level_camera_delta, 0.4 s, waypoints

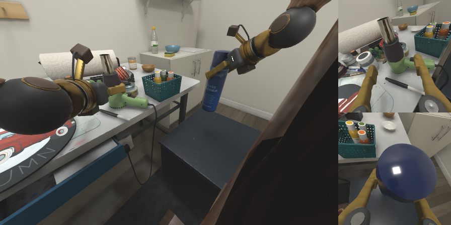R 189 133 443, -33 66 68, 90 0 44, 66. L -196 149 320, -11 31 94, 99 0 12, 88. Camera 254, 1 59 81, 100 -1 0

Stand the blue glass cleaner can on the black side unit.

R545589451499500499490 L500500500
